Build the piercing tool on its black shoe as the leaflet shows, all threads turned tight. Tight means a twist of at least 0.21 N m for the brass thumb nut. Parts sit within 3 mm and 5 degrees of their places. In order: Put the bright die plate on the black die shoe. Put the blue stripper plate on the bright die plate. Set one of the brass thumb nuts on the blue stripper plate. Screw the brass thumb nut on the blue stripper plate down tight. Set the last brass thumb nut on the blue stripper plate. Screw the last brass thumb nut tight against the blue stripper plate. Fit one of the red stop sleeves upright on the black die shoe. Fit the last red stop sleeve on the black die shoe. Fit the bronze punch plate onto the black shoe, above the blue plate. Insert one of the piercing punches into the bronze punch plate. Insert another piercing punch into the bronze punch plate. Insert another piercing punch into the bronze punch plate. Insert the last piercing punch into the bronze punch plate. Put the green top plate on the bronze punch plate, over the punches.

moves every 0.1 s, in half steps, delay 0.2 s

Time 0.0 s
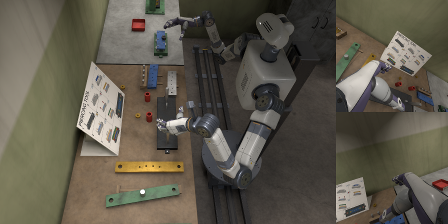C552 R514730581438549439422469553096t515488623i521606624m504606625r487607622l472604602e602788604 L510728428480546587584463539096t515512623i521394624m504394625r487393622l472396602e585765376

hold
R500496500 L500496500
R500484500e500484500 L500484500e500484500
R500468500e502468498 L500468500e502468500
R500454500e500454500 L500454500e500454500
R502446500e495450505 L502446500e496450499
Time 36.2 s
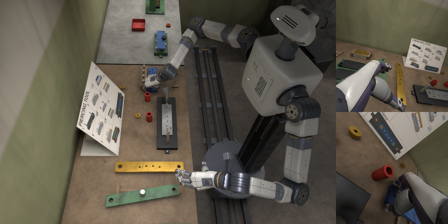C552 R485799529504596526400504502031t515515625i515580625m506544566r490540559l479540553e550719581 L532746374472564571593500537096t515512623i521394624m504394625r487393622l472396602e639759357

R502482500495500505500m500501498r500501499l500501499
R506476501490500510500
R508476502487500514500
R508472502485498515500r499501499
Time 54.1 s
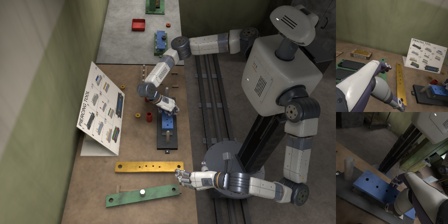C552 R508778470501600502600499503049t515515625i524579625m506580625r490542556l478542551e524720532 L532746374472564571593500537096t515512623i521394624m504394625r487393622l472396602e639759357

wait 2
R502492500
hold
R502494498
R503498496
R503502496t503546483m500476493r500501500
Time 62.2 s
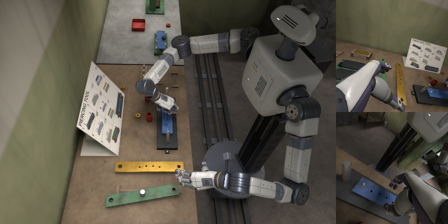C552 R506774470501600501600499494052t515513624i524581625m506580625r490540566l478539559e524718533 L532746374472564571593500537096t515512623i521394624m504394625r487393622l472396602e639759357

R472504506500540500500t500498501i500499500m500498501r500500501
R472504506500540502500e503496525
R472506508500540502500
R474504507500540500500
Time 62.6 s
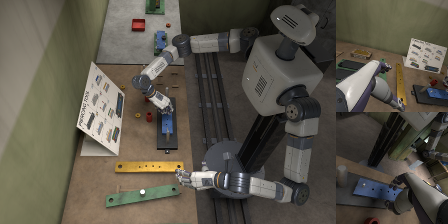C552 R500775471502600501593499464041t515520624i523576625m506576625r490540566l479539559e525719538 L532746374472564571593500537096t515512623i521394624m504394625r487393622l472396602e639759357

R474504507500540500500
R474506507500540502500
R472506506500540502500
R472506506498540502500
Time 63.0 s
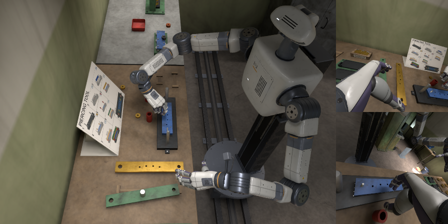C552 R496775473502600501581499442044t515518625i524577625m506576626r490540566l479539559e526719542 L532746374472564571593500537096t515512623i521394624m504394625r487393622l472396602e639759357

R472506506500540500500
R474506507500538500500
R472506506500540502500e507496524
R472506506500540502500
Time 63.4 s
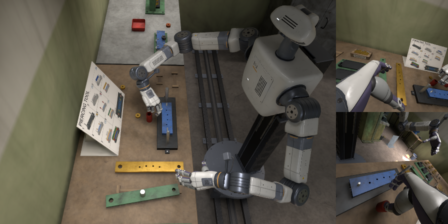C552 R490777474502600500561499421044t515518625i524577625m506576626r490540566l479539559e528720547 L532746374472564571593500537096t515512623i521394624m504394625r487393622l472396602e639759357

R474506507500540500500
R474506507500540500500
R474506507500540502500
R474506507500538502500
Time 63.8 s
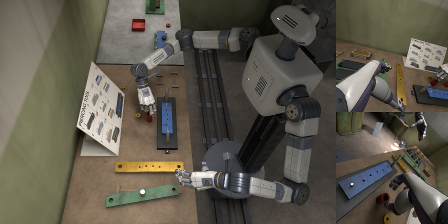C552 R484778475501600500535499406044t515518625i524577625m506576626r490540566l479539559e530720551 L532746374472564571593500537096t515512623i521394624m504394625r487393622l472396602e639759357

R474506507500538500500
R473508505500540500500
R473512505500540502500e505496515
R472514506500540502500e505494515
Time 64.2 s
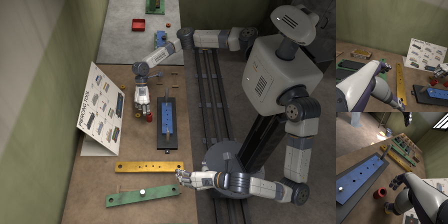C552 R478779477501600500508499400044t515518625i524577625m506576626r490540566l479539559e532721555 L532746374472564571593500537096t515512623i521394624m504394625r487393622l472396602e639759357

R472514506502540500500
R474518507502540500500
R474520505500538502500
R476522507500536502500
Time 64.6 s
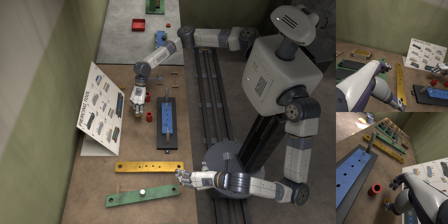C552 R473782478501600500478500402044t515518625i524577625m506576626r490540566l479539559e533720557 L532746374472564571593500537096t515512623i521394624m504394625r487393622l472396602e639759357

R480526506500530500500
R485528503500522500500
R492524500500512500500
R496514499500506500500
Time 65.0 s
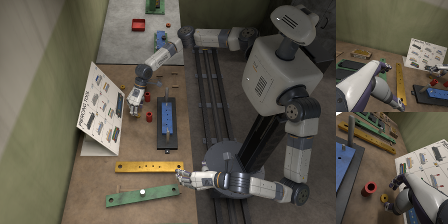C552 R468788479500600500455500411044t515518625i524577625m506576626r490540566l479539559e533721558 L532746374472564571593500537096t515512623i521394624m504394625r487393622l472396602e639759357

R500506500
hold
hold
R500500502
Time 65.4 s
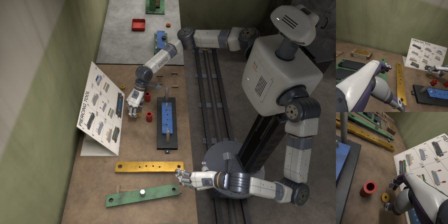C552 R467790479500600500452500412044t515518625i524577625m506576626r490540566l479539559e533722557 L532746374472564571593500537096t515512623i521394624m504394625r487393622l472396602e639759357

hold
R498506502
R498512502502500502500
R498522502
R500530502
R500534502
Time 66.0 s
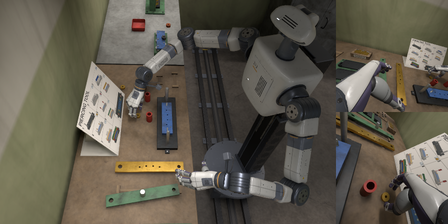C552 R467792480499600500452500412044t515518625i524577625m506576626r490540566l479539559e533723557 L532746374472564571593500537096t515512623i521394624m504394625r487393622l472396602e639759357

R500530500
R498520500
R500512500e498498498
hold
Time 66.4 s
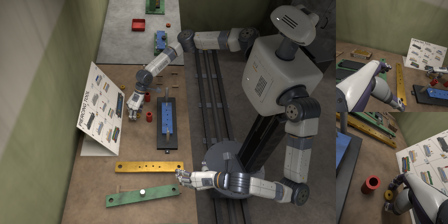C552 R467797480499600500452500412044t515518625i524577625m506576626r490540566l479539559e534726555 L532746374472564571593500537096t515512623i521394624m504394625r487393622l472396602e639759357

hold
hold
Rt500506500i500494500m500493500
Rt500512500i500488500m500487500
Rt500512500i500488500m500488500
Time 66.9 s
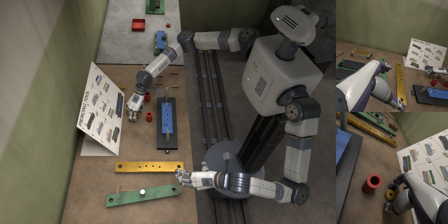C552 R467799480499600500452500412044t515518625i524577625m506576626r490540566l479539559e533725555 L532746374472564571593500537096t515512623i521394624m504394625r487393622l472396602e639759357

Rt500505500i500495500m500494500
Rt500501499m500499499
Rt502517495i499493498m500493497r500500498l500500499
Rt503531488i498486495m499486493r500500497l500500497
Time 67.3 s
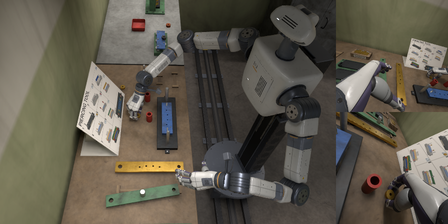C552 R467799480499600500452500412025t515526625i524567626m506565626r490540566l479539559e533725555 L532746374472564571593500537096t515512623i521394624m504394625r487393622l472396602e639759357

Rt504536485i498482494m499483492
Rt503533486r500500497
R500496500i497482494r500500497l501501498
R500490500t503531487m500484493l501501498
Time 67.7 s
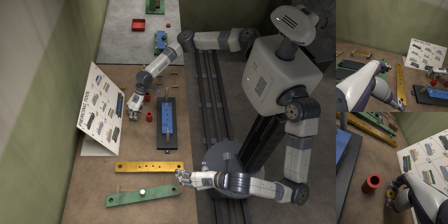C552 R467799480499600500452500412021t516529624i524566625m505564625r490540564l479540557e533725555 L532746374472564571593500537096t515512623i521394624m504394625r487393622l472396602e639759357

R500478500t503529489i497484495m500485494r500500497l500501498
R500470500t502527490i498485495m500486494l500500498
R500472500t502525491i498486496m500487495r500501497l500500498
R500480500t502523492i498487496m500488495l500500498
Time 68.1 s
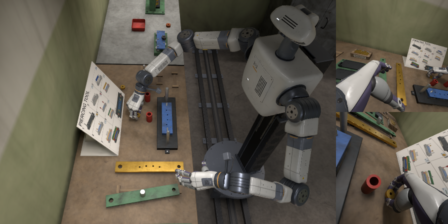C552 R467796480499600500452500412021t515529624i524566625m505564625r490540560l479541554e533724556 L532746374472564571593500537096t515512623i521394624m504394625r487393622l472396602e639759357

Rt502522492m501489495r500501498l500501498
Rt501521493i498488497m501489496r500501498
hold
Rr499501499
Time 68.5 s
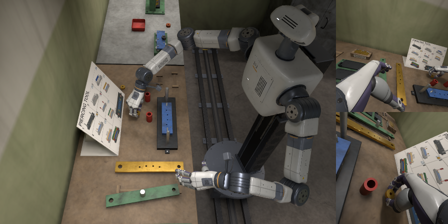C552 R467793480499600501452500412021t515529624i524566625m506564625r490541558l479541552e533723557 L532746374472564571593500537096t515512623i521394624m504394625r487393622l472396602e639759357

R502498498r499501499
R505490497
R507478495t502520494i498489497m499490496r500501499
R517458487500502500500t502519494
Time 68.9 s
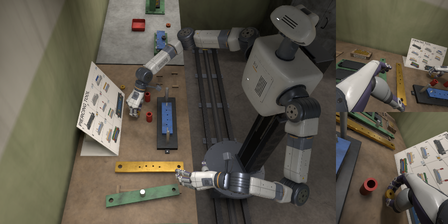C552 R467793480499600500452500412021t515529624i525566626m507564625r490542556l478542551e533723557 L532746374472564571593500537096t515512623i521394624m504394625r487393622l472396602e639759357

R532442476
R550442463500502500500
R565452454500504500500
R577468444500506500500e497484504
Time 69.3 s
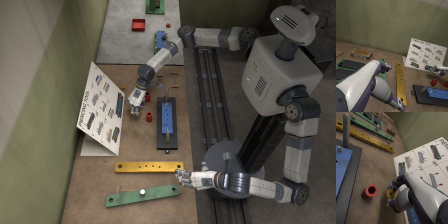C552 R472783476499600500451500413021t515529624i525566626m506564625r490543556l478542551e533718560 L532746374472564571593500537096t515512623i521394624m504394625r487393622l472396602e639759357

R580478439t502521494
R582486439500504498500
R584488440500506498500
R582492441
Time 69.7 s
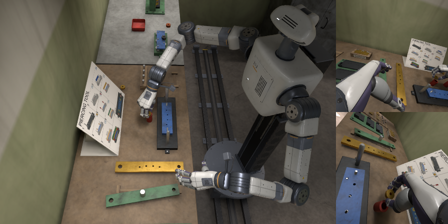C552 R485777466499600501449500414021t515529624i525566626m506564625r490543556l478542551e533716560 L532746374472564571593500537096t515512623i521394624m504394625r487393622l472396602e639759357

R579498443498504500500t502520494i497489496
R563506452498504500500
R546514467
R526516483500502498500
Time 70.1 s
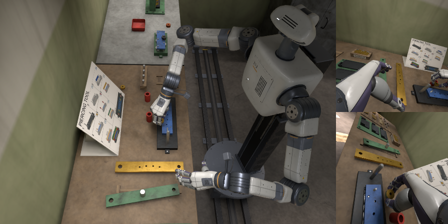C552 R502776454499600501446500416021t515529624i524566626m506564625r490543556l478542551e531719556 L532746374472564572593500537096t515512623i521394624m504394625r487393622l472396602e639759357

R512512492t502522492i498487496m500489495
R502506498t502523492
hold
Rt502524492
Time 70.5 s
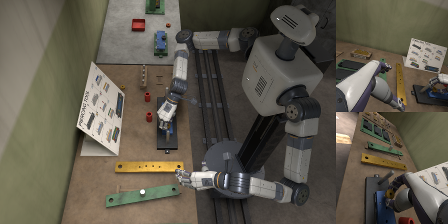C552 R509778449500600500445500417022t515529624i523566625m506564625r490543556l478542551e531723552 L532746374472564571593500537096t515512623i521394624m504394625r487393622l472396602e639759357

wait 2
R498502502
R498504502
R500508500e498498500
R500510500e498498498
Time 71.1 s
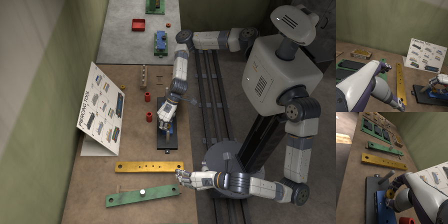C552 R509779449500600500445500417021t516529624i523566625m506564625r490543556l478542551e531723552 L532746374472564571593500537096t515512623i521394624m504394625r487393622l472396602e639759357

R500510500
R500506500
R500504500
hold
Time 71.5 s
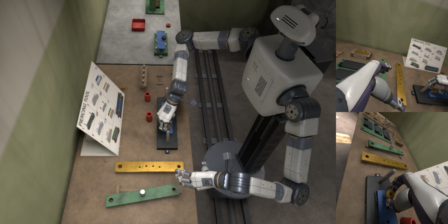C552 R509781449500600500445500417021t516529624i523566625m506564625r490543556l478542551e531723552 L532746374472564571593500537096t515512623i521394624m504394625r487393622l472396602e639759357

hold
hold
R502502500t501524492
R502504500
R502508498
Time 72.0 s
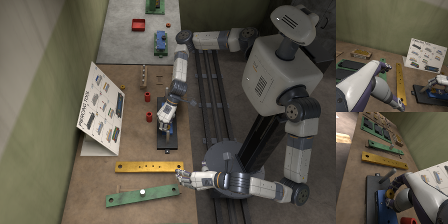C552 R509781449500600500445500417021t516529624i523566625m506564625r490543556l478542551e531724552 L532746374472564571593500537096t515512623i521394624m504394625r487393622l472396602e639759357

R500512498
R500510500
R500508500500502502500
R500502500500516502500
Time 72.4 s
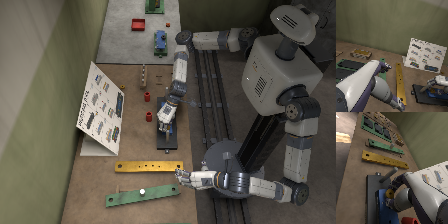C552 R509783449500600500445500417021t515529624i523566625m506564625r490543556l478542551e531724552 L532746374472564571593500537096t515512623i521394624m504394625r487393622l472396602e639759357

R502502500500532500500
R500502498500540498500t501524491i499486496
R500502500500540500500
R500502500502540500500t503525491i498487496
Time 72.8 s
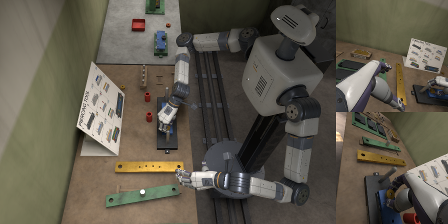C552 R509784449499600500433500426021t514529624i523566625m506564625r490543556l478542551e532727551 L532746374472564571593500537096t515512623i521394624m504394625r487393622l472396602e639759357

R500502500502538500500
R500502500500524500500t504524492e497508483
hold
hold
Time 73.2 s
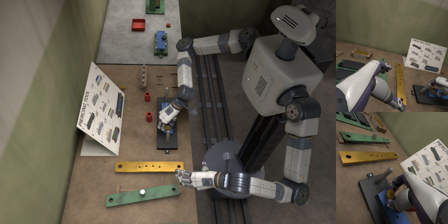C552 R509784449500600500415500447021t513529624i524565625m506564625r490543556l478542551e533732546 L532746374472564571593500537096t515512623i521394624m504394625r487393622l472396602e639759357

hold
Rt504518494i498491497m500491497
Rt501506498i499497499m500497499
Rt500499500i500501500m500501500
Rt500497500i500503500m500503500
Rt500496500i500505500m500505500
R500502500t501486500i500515500m500515500r500500503l500499502
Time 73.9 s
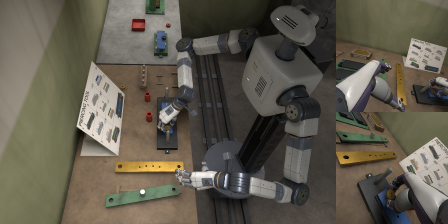C552 R509784449499600500415500448024t513527624i524566625m506565625r490543556l478542551e532731546 L532746374472564571593500537096t515512623i521394624m504394625r487393622l472396602e639759357

Rt501488500i500512500r500499503l500498505
Rt501492500i500507500m500509500r500498507l500499504
Rt501498500m500502500r500499503
Rr500500502l501499503
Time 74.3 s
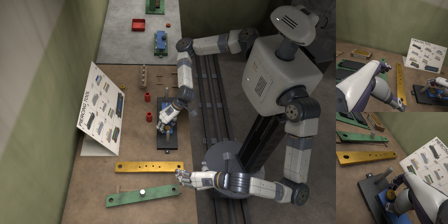C552 R509784449500600500415500448050t514515624i524580625m506579625r490542559l478540554e532732546 L532746374472564571593500537096t515512623i521394624m504394625r487393622l472396602e639759357

R498500500r500500502
R491498494l501499503
R482496488r500500502
R475496481r500500502
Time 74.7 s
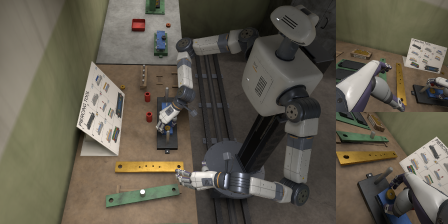C552 R509784449500600500415500448051t515514624i524580625m506580625r490541562l479539557e532732546 L532746374472564571593500537096t515512623i521394624m504394625r487393622l472396602e639759357

R477500475r500500502l500500501
R483500476
R488500481500502500500t502508500r500499501
R487500483t504513500
